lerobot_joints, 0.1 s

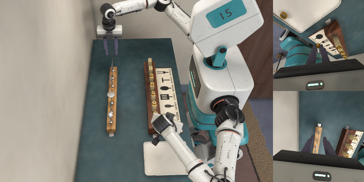R joints 126 37 -123 71 -61 91 -64, 541 -302 179, 0 0 -100, -100 0 0, 42. L joints 102 72 -98 134 -51 69 -62, 246 128 104, -29 -56 -77, 89 -46 0, 18. Torso joints 256. Base. Camera 438 804 1106, -2 -66 -75, -100 3 0
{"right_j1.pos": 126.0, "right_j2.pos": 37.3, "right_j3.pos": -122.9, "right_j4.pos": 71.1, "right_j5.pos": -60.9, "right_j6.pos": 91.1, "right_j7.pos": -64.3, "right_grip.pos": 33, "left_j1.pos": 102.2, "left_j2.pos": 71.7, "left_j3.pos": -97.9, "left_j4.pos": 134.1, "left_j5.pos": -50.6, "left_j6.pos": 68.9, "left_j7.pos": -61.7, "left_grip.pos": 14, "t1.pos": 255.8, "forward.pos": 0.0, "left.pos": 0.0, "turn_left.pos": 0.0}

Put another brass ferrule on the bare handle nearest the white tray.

{"right_j1.pos": 126.0, "right_j2.pos": 37.4, "right_j3.pos": -122.9, "right_j4.pos": 71.1, "right_j5.pos": -60.9, "right_j6.pos": 91.1, "right_j7.pos": -64.3, "right_grip.pos": 33, "left_j1.pos": 104.5, "left_j2.pos": 61.9, "left_j3.pos": -94.5, "left_j4.pos": 133.7, "left_j5.pos": -49.8, "left_j6.pos": 63.4, "left_j7.pos": -50.4, "left_grip.pos": 9, "t1.pos": 255.8, "forward.pos": 0.0, "left.pos": 0.0, "turn_left.pos": 0.0}
